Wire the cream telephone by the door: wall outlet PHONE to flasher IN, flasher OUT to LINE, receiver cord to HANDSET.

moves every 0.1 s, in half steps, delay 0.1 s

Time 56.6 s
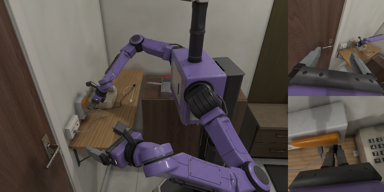C532 R408690520444583505507500600014e485607577 L465611367426528561562496578094e575640349

hold
R486502501
R478502502
R472502502
R468502503
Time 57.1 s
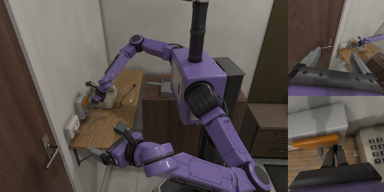C532 R408690520444583505508499600014e485607577 L466611367426528561562496578094e575640349

R468502505
R478500502
R486502503
R496502502
R500502500
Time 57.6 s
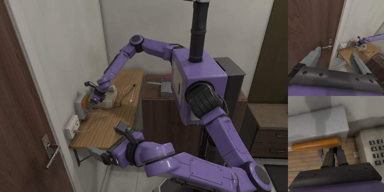C532 R407690521445583505507499600014e484608576 L466611367426528561562496578094e575640349

R502500500
R502500500
R502500500
hold
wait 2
R502500500500500498518
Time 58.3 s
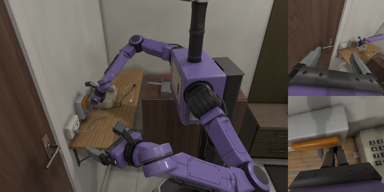C532 R407690521443582505507499600014e485607577 L465611367426528561562496578094e575640349

hold
hold
hold
R502496500
R516478501
R534456501500502500500
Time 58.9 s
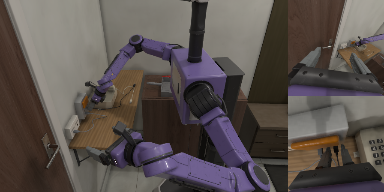C532 R407690520444583505507499600032e485607577 L465611367426528561562496578094e575640349

R553436512500514500500
R566428527500526500500
R570436550500538500500
R570448571500544500500
R565464587500548500500
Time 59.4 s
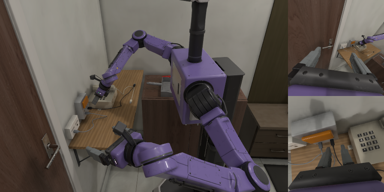C532 R417679524445583510518500598032e491601582 L465611367426528561562496578094e575640349

R562476597500550498500
R560486601500550498500
R561492603500550498500
R561496603502548500500
R561500603502550498500
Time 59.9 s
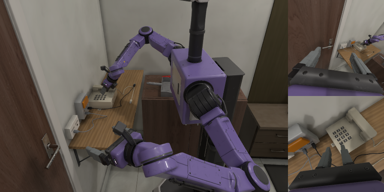C532 R429674542451583527549500587032e501599592 L465611367426528561562496578094e575640349

R563504603502550498500
R563506603500550498500
R563510603500550500500
R563510603502550500500
R563514603502550500500
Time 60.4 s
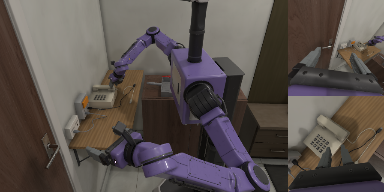C532 R442674563463583542575500566032e513602601 L465611367426528561562496578094e575640349

R562514601502550498500
R562516601502550498500
R562518599502550498500
R564522599500548500500
R564526597500548500500
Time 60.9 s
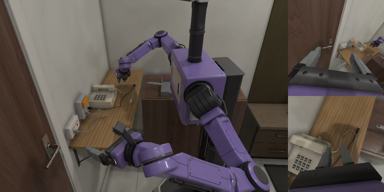C532 R454677583479583552593500538032e527611608 L465611367426528561562496578094e575640349

R564530597500550500500
R562536595502550498500
R558546590502550498500
R553556580502546498500
R541560561502536498500
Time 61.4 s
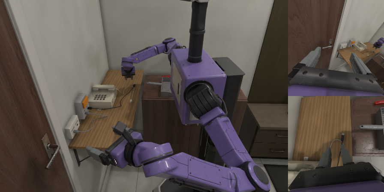C532 R466683602497583555600500505032e541624609 L465611367426528561562496578094e575640349

R527558540502522500500
R516542521
hold
R502508502500502500500
hold
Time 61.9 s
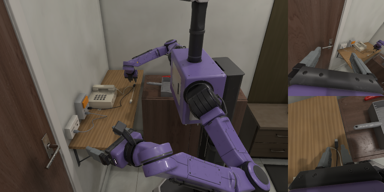C532 R471693610506583556599500489032e544627609 L465611367426528561562496578094e575640349

hold
hold
R501514518500504500500
R505530536500510500500
R506550544500514500500e488492501
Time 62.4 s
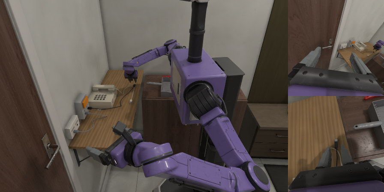C532 R471693611507583555599500488032e543627609 L465611367426528561562496578094e575640349

R505560540500514500500e478484502
R504558528e476480502
R503546514
R500528504
R500514496
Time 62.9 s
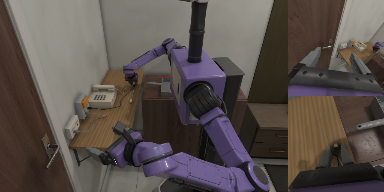C532 R472704618512583555598499480032e540624609 L465611367426528561562496578094e575641349

R499506492
R499502490
hold
hold
hold
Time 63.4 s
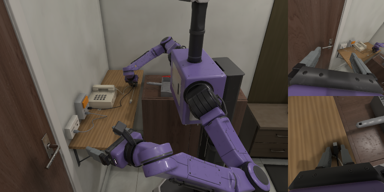C532 R472706617511583555598500480032e537622609 L465611367426528561562496578094e575641349

hold
R498500498500500500468
hold
hold
R500500500
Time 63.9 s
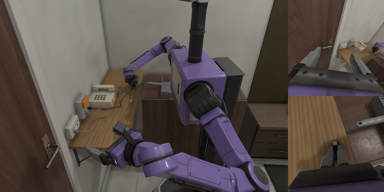C532 R472706616511583555598500480014e537621609 L465611367426528561562496578094e575641349

R500498500
R500488494
R497474486
R496454480
R496442478
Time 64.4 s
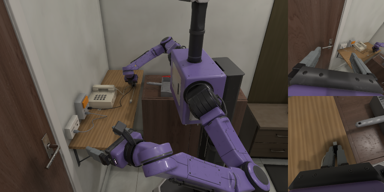C532 R472704615511583555598500480014e537622609 L465611367426528561562496578094e575641349

R499452482
R499472490
hold
hold
hold
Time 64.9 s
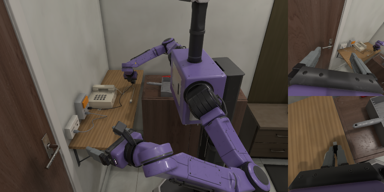C532 R471696612511583555598500480014e540624609 L465611367426528561562496578094e575641349

hold
R499470492
R499440482
R497406466
R496388454500498500500
R493384440500486500500
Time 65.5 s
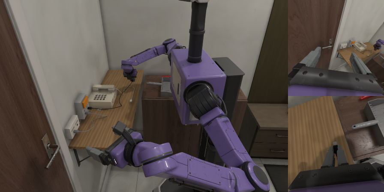C532 R471689610511583555598500480014e541625609 L465611367426528561562496578094e575641349

R488388431500472500500
R483400419500460498500
R479412409502454498500
R476424400502450498500
R473436394500450500500
